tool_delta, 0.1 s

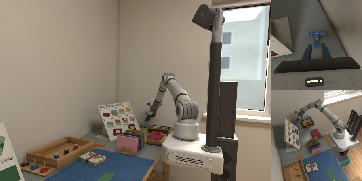R 126 397 1764, -40 84 36, 67 0 74, 31. Camera 1277, 0 6 100, 100 -3 0

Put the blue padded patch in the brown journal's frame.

R502500509500500500500
